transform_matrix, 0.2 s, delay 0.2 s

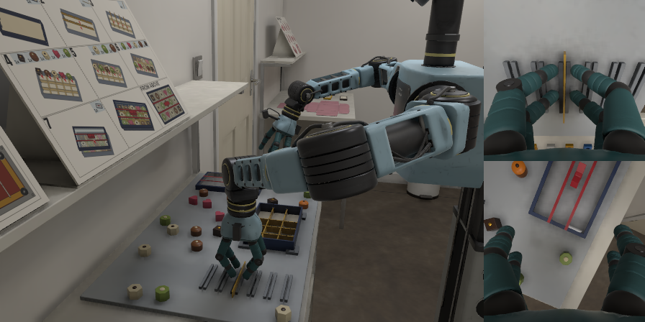R 462 -314 944, 38 18 -91, 42 -91 0, 112, tips 19 -66 131, 19 66 131, -19 66 131, -19 -66 131. L 433 228 853, 0 0 -100, -100 0 0, 14, tips 19 15 131, 19 -15 131, -19 -15 131, -19 15 130. Base. Camera 250 999 1364, 22 -92 -32, -97 -23 1
right matrix: 0.822 0.421 0.383 0.462 0.381 -0.907 0.179 -0.314 0.422 -0.001 -0.906 0.944; gripper: 0.112; thumb: 0.019 -0.066 0.131; index: 0.019 0.066 0.131; middle: -0.019 0.066 0.131; ring: -0.019 -0.066 0.131
left matrix: 0.003 -1.000 -0.004 0.433 -1.000 -0.003 0.003 0.228 -0.003 0.004 -1.000 0.853; gripper: 0.014; thumb: 0.019 0.015 0.131; index: 0.019 -0.015 0.131; middle: -0.019 -0.015 0.131; ring: -0.019 0.015 0.130
base: 0.000 0.000 0.000

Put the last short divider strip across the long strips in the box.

right matrix: 0.823 0.421 0.382 0.462 0.381 -0.907 0.179 -0.314 0.422 -0.002 -0.906 0.944
left matrix: 0.004 -1.000 -0.002 0.432 -1.000 -0.004 0.003 0.229 -0.003 0.002 -1.000 0.851; gripper: 0.005; thumb: 0.019 0.011 0.131; index: 0.019 -0.010 0.131; middle: -0.019 -0.011 0.131; ring: -0.019 0.012 0.130
